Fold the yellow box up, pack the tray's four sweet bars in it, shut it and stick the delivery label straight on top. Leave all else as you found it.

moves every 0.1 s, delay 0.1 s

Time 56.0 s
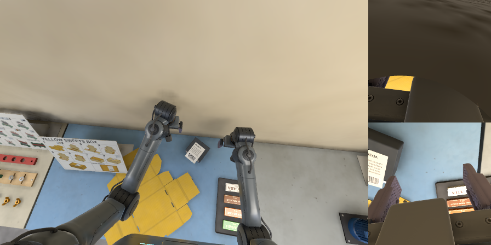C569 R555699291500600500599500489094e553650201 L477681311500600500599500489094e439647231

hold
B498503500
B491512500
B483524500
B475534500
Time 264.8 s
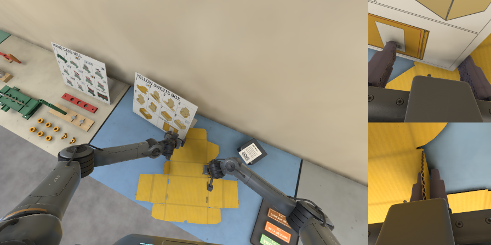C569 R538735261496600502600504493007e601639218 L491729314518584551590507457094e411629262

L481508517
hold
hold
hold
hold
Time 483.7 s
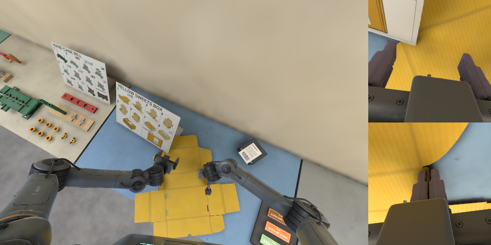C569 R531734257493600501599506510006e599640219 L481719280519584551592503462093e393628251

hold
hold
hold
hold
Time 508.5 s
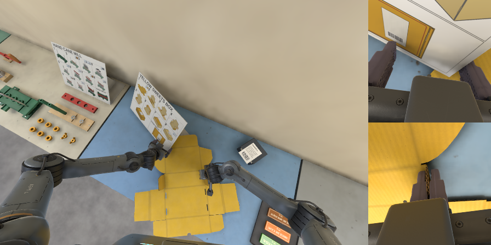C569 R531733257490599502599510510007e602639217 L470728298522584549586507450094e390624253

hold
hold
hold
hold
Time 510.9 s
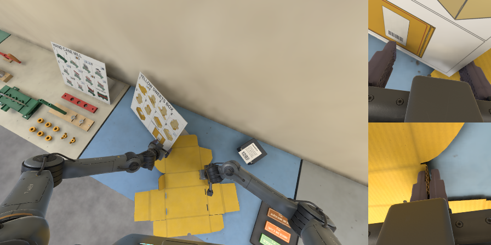C569 R531733256490599502599510510007e602639217 L469728298522584549586507450094e390624253

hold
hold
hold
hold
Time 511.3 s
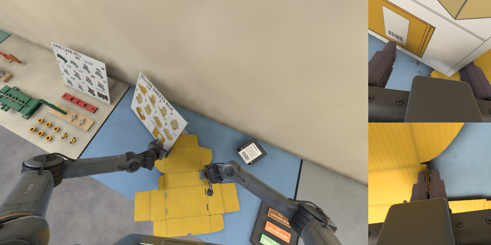C569 R531733256489599503599510510007e603639217 L469728298521584549586508450094e391624254

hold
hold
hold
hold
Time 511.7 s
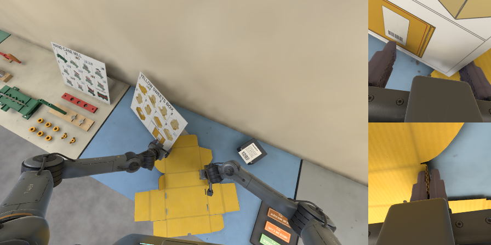C569 R531733256490599502599510510007e602639217 L469728298522584549586507450094e390624253

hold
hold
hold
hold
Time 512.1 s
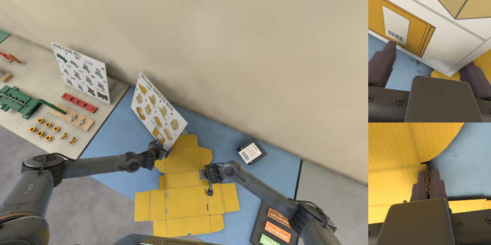C569 R531733256489599503599510510007e602639217 L469728298521584549586508450094e390624254

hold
R514505492
hold
hold
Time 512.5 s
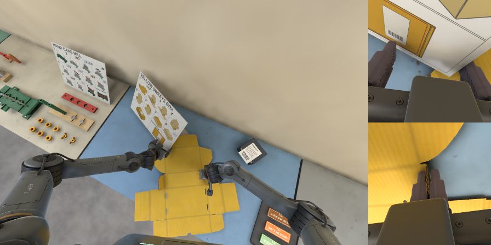C569 R531733257490599503599510510007e602639217 L469728298521584549586508450094e390624253

hold
hold
hold
hold
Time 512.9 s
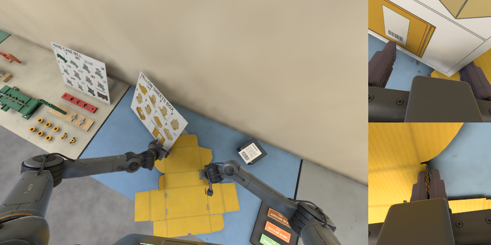C569 R531733257490599503599510510007e603639217 L469728298521584549586508450094e390624253

hold
L487499513
R514505494
L488499514
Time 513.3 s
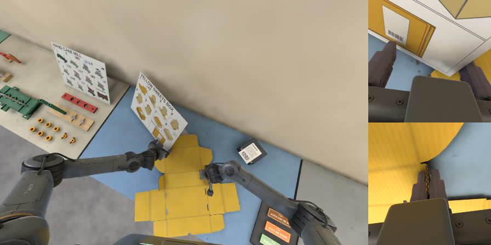C569 R532733256490599502599510510007e602639217 L469728298521584549586508450094e390624254

R514506494 L488499514
R513505493 L487499514
R514505493 L488498514
L488499515
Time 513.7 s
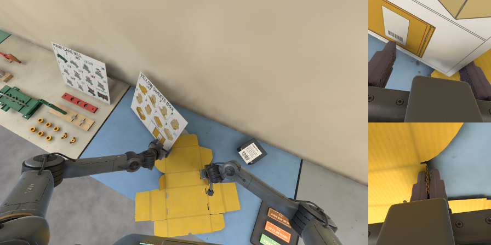C569 R532733257490599503599510511007e603639217 L470728298521585549586507449094e391624254

hold
R513505493 L488499515
R513505493499503496500 L488499515
hold
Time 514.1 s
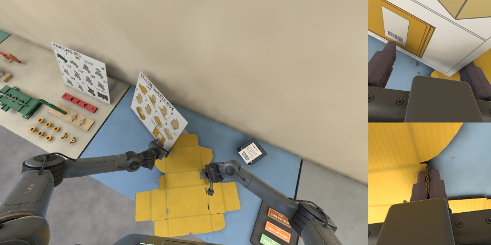C569 R532733257490599503599510511007e603639217 L470728298522584549586507449094e391624254

R514505493 L489499515
hold
R513505494 L489499516
R513505493
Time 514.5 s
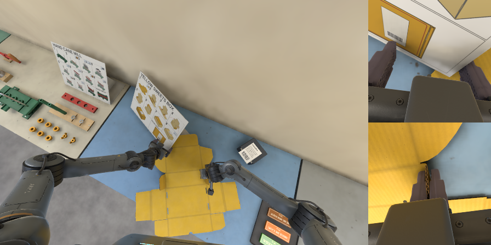C569 R532733257490599503599510510007e603639217 L470728299522584549586507449094e391624254

L489499516
R513505493
R513505493 L489499516
R513504494
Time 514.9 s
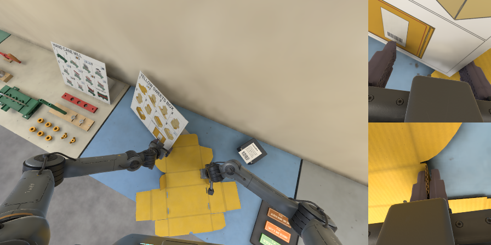C569 R533733258490600502599509510007e602639218 L470728299522584549586507449094e391624254

L489499516
L489499516
R513505493 L489499516
L489499516
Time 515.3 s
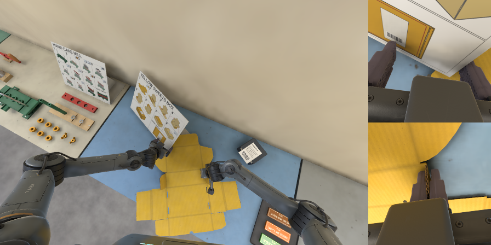C569 R533733258490599503599510510007e603639217 L471728300522585549586507449094e391624254

L489499516
R512505494
L489499516
R513504493 L489499516
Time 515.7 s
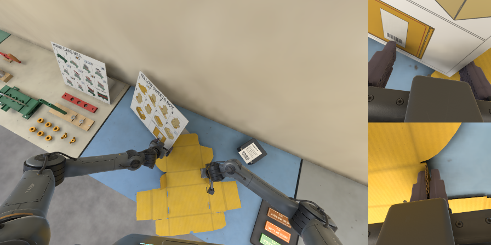C569 R533733258490599503599509510007e603639218 L471728300522584549586507449094e391624254

R512504493499503496500 L489499517
hold
R512505493 L489499517
R513504494
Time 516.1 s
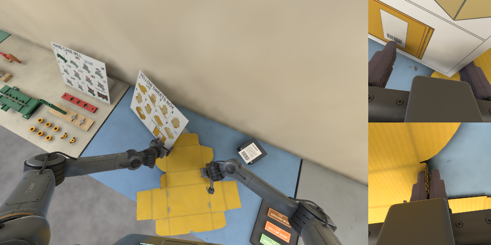C569 R534733258491600502599509509007e603639218 L471728300522584549586507449094e392624254

L489499517
L489499517
R512505493 L489499517
hold
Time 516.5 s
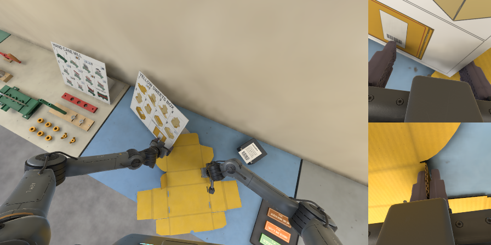C569 R534733259491600502599509509007e603639218 L471728301522585549586507449094e392624255

R512504494 L489499517
L489499517
L489499517
R512505494 L489499517
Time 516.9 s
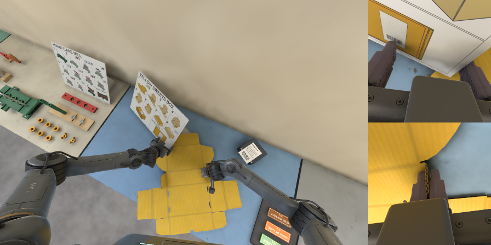C569 R534733259491600502599509509007e603639218 L472728301522585549586507449094e392624255

hold
L489499517
R512504494499503496500 L489499517
hold
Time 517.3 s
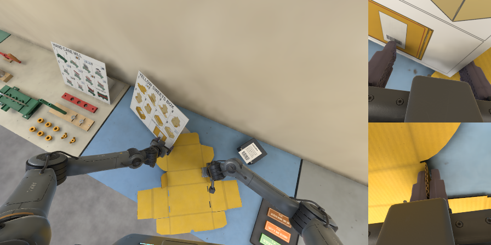C569 R534733259490600503599509509007e603639218 L472728301522585549586507449094e393624255

L489499517
R512505494
L489499517
hold
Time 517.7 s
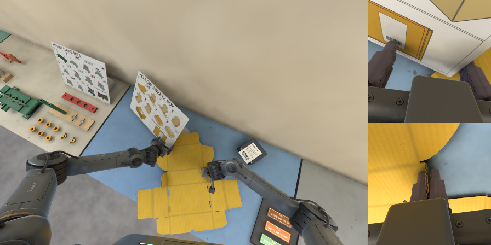C569 R535733260491600503599509509007e603638218 L472728302522585548586507449094e393624255

R512504494 L489500517
R512504494499503497500
L490499517
R512504494 Le502498505
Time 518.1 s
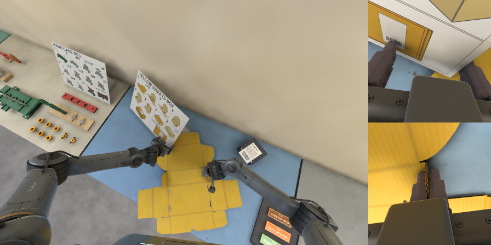C569 R535733260490600502599509508007e603638218 L473728302522584549586507449094e393624255

hold
R512504494 L489500517
hold
R512504494 L489500517
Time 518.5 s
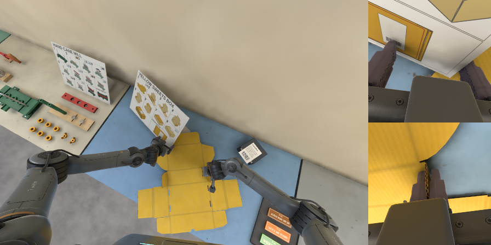C569 R535733260491600502599509508007e603638218 L473728303523584549586507449094e393624256

hold
R512504494 L490500517
hold
hold
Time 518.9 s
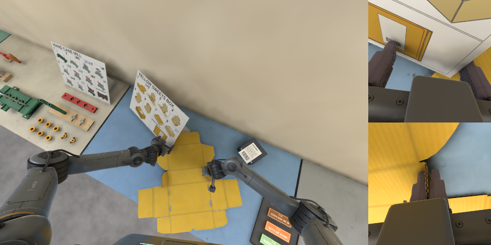C569 R535733260490600503599509508007e603638218 L473728303522584549586507449094e394624256

R511504494499503496500 L489500517
hold
R512504494
L489501517
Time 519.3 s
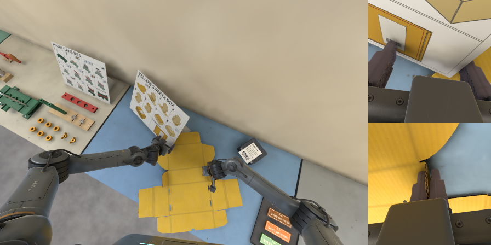C569 R536733261491600502599509508007e603638218 L473728304522584549586507449094e394624257

L490501517
R512504494
hold
R511503494 L489500516
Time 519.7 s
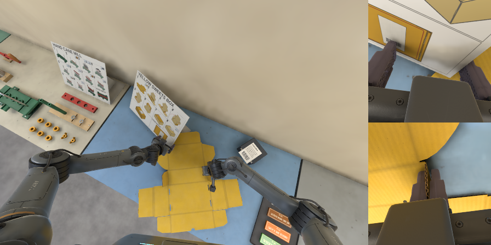C569 R536733261491600502599509508007e603638218 L474728304522584549586507450094e394624257

hold
hold
hold
hold
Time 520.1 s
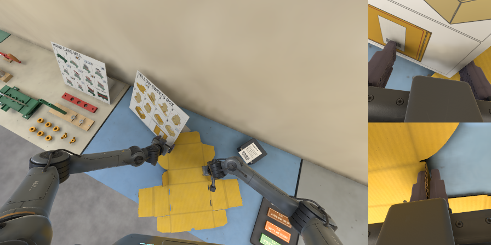C569 R536733261491600502599509508007e603638219 L474728304521584550586507450094e394624257

hold
hold
hold
hold
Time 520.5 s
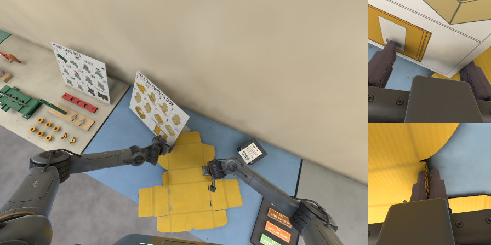C569 R536733261491600502599509508007e603638218 L474728304521584549586507450094e395624257

hold
hold
hold
hold
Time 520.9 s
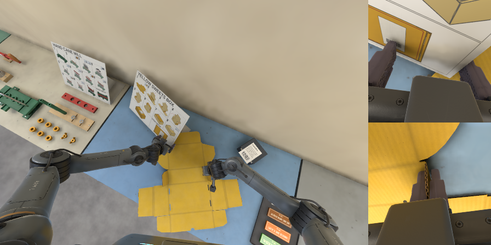C569 R536733261491600502599509508007e603638218 L474728305521584549586508450094e395625257

hold
hold
R512504494
hold
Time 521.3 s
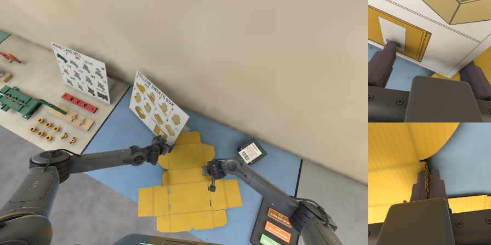C569 R536733261491600502599509508007e603638218 L474728305521584550586507450094e395624257

hold
L489502513
hold
R513504494 L489502514
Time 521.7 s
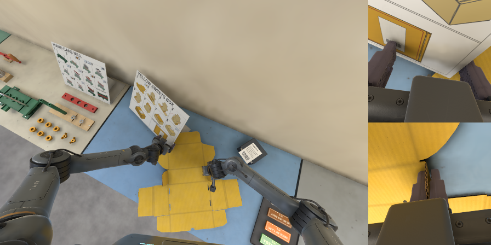C569 R536733261491600502599509508007e603638218 L474728305521584550587508450094e395625257

R513504494500504497500 L489502514501496501500
L489502514
R512504494 L489501514
L489501515
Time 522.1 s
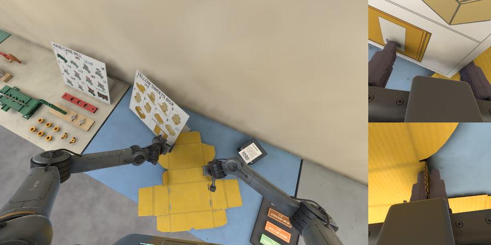C569 R536733261490600502599509507007e603638218 L474728305521584550587507451094e395625257

L490501515501496501500
hold
R512503494500503497500 L489501516
hold
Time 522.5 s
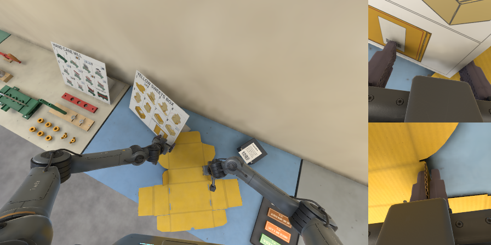C569 R536733261490600502599509506007e603638218 L474728305521584550587507451094e395625257

L489501516501496502500
L490502517
R513504494500503496500
L490502517
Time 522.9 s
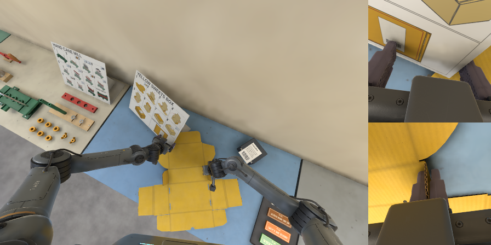C569 R536733261491600502599509506007e603638218 L474728306521584550587507451094e395625257

R512503494500503497500 L490502517501496502500
hold
R512503494500503497500 L490502517
L489502517501496501500
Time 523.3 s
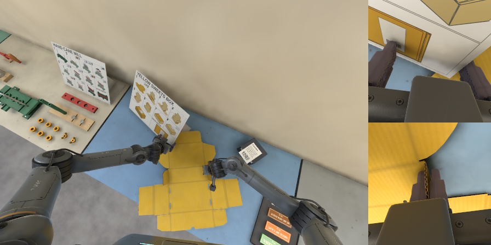C569 R537733261491600502599509505007e603638218 L475728306520584550587508452094e396625257

R511504494500503497500 L489502517
R511504494 L489502517501496501500
hold
R511503494500503496500 L490502517
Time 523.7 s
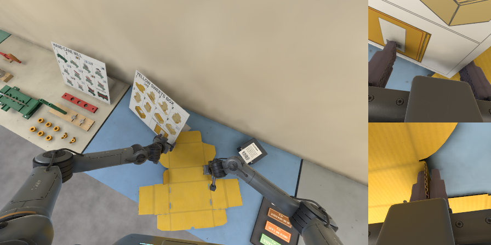C569 R537733262491600502599509505008e603638218 L475728307520584550588508452094e396625257

hold
R512503494500503497500 L490502517501496501500
L490502517
R511503494
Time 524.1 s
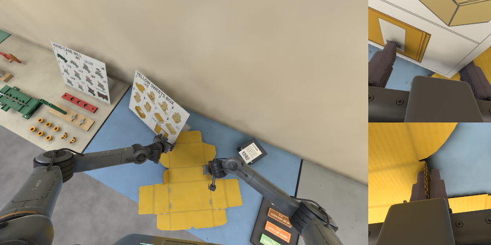C569 R537733262491600502600509504008e603638218 L475727307519584550588508453094e397625258

R511503494 L489502517
R511504494500503496500 L489503517
L490503517501496501500
R511503495 L489502517
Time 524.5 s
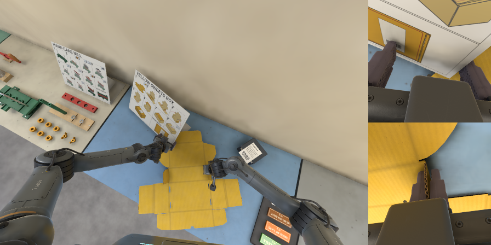C569 R537733262491600503600509503008e603638218 L476727308519584550588508454094e397626258

R511503495499503497500 L489502518
hold
R511503494500503497500 L490503517
hold
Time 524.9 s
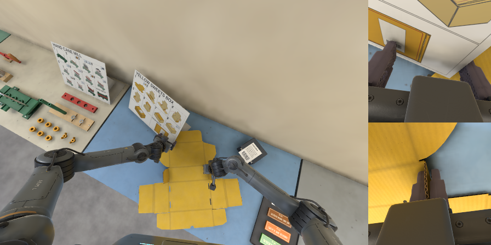C569 R537733262491600502600509503008e603639218 L476727308519584550589508454094e397626258

R511503494 L490503517
L490503517501496501500
L490503517
R511503494500503497500 L490503517
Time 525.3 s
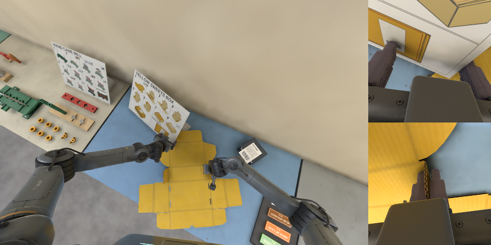C569 R537733263491600503600509502008e603638218 L476727309518584551589508455094e398626258

Re505497498 L490503517
R511503494 L490503517
R511503494500503496500 L490503517
R511503495
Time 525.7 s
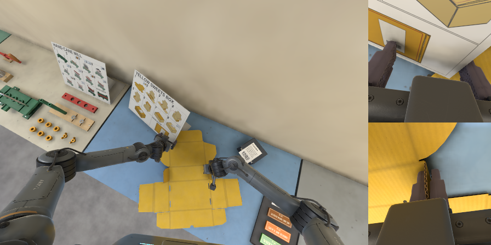C569 R537734263491600503600509502008e604638219 L476727309518584551589508455094e398626258

R511503495500503497500 L490503517
L490503517
R511503495500503497500 L491503517501497501500
L490503517
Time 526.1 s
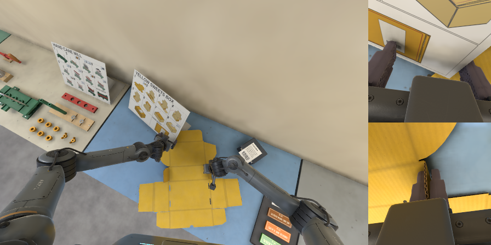C569 R537734263491600502600509501008e603638219 L476727310518584551589508456094e398626258

R511503495 L490503517
hold
hold
hold
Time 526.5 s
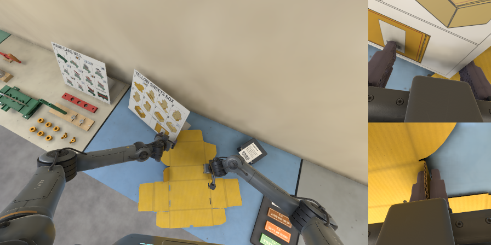C569 R537734263491600502600509501008e603638219 L477727310517584551589508456094e399626258

R511503494
hold
hold
hold
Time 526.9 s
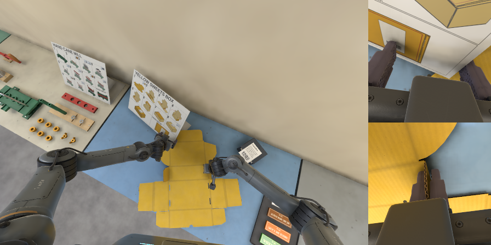C569 R537734263491600502600509501008e603638219 L477727310518584551590508456094e399626258

hold
R512503494500503496500
hold
hold
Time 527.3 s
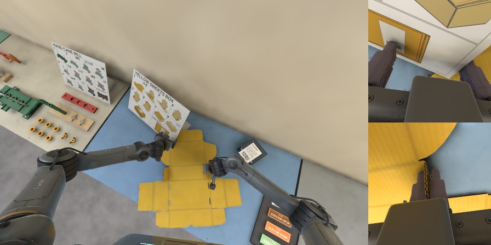C569 R537734263491600502600509501008e603638219 L477727311518584551590508456094e399626258

hold
hold
hold
hold
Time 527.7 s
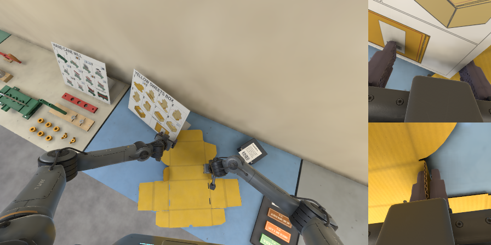C569 R537734263491600502600509501008e603638219 L477727311517584551590508456094e399626258

L489504512500498500500
hold
hold
L489504513
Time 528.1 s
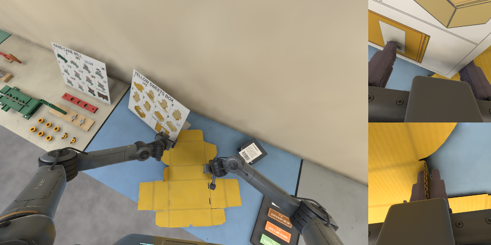C569 R537734263491600502600509501008e603638219 L477727311517584551590508457094e399627258

hold
L489504513500497500500
R513503494 L489504514
R513504494500503496500
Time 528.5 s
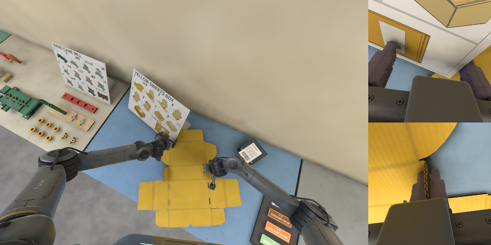C569 R537734263491600503600509500007e603638219 L477727311517584551590508457094e399627258

L489504514
hold
R513503494500503496500 L489505514501497501500
L489504514
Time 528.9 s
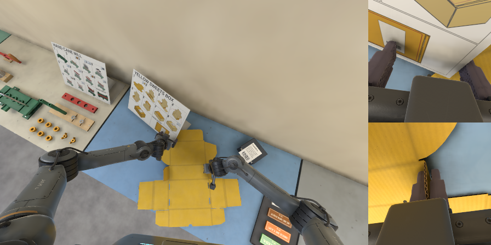C569 R537734263491600503600509500008e603638219 L477727312517584551590508457094e400627258

L489504514
R513504493499503496500 L489504514500498500500
hold
L489504515
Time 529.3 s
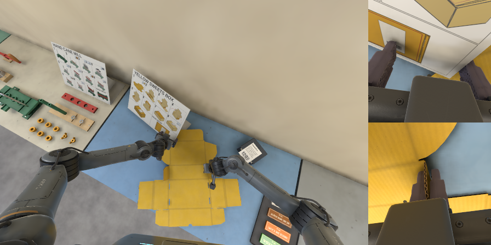C569 R538734263491600502600509499008e603638219 L477727312516584551590508458094e400627258

R513504494500503496500 L489504515
L489504515
L489504515
R513503494500503496500 L489504515501497500500
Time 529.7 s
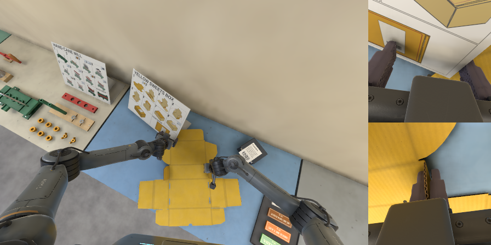C569 R538734264490600502600510499008e603638219 L478727312516584551590508458094e401627259

L489504516
hold
L489504516
hold
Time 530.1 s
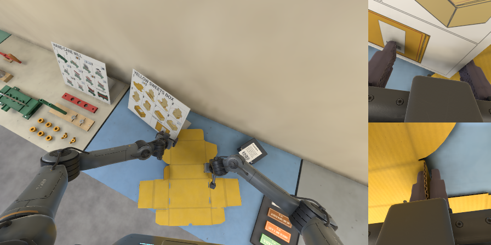C569 R538734264491600502600509498008e603638219 L478727313517584552591507458094e401627259

R512503494500503496500 L489505516
L489505516500497501500
R512503494 L489504516
hold
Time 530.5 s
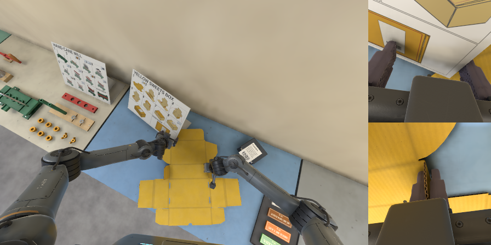C569 R538734264491600502600509498008e603638219 L478727313516584552591508459094e401627259

L489504516
R512503493500504496500
L490504516
R512503494
